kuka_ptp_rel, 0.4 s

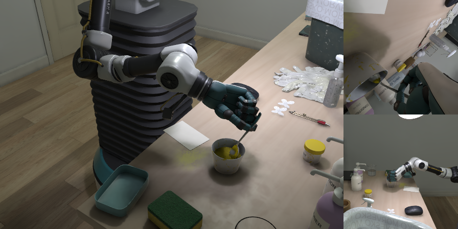R joints 14 33 106 44 -45 -114, 612 -372 100, 92 -33 -19, 23 88 -43, 0, tips 18 38 106, 19 50 107, 6 45 63, -10 43 56, -22 42 51. Torso joints 249. Camera 795 -957 546, -47 68 -57, 82 57 0

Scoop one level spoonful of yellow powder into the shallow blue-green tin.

PTP_REL {A1 3.08, A2 -4.23, A3 -1.35, A4 -7.39, A5 -10.13, A6 -3.38}
GRIP(0.3)
